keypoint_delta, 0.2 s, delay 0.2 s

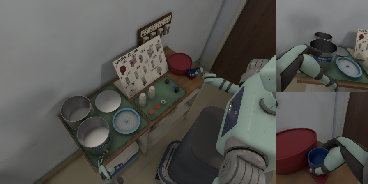R 429 1019 866, -60 69 40, 57 2 82, 52, tips 14 6 104, 18 71 105, 3 72 105. L -122 872 184, 38 58 72, 89 0 -46, 81, tips 13 10 103, 18 -89 104, 3 -90 105. Base. Camera 1870, 0 83 55, 100 0 0

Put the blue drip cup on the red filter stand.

R498520501511503511494502486t500515499i500491500m500495499 Lt500500500i500500500m500500500
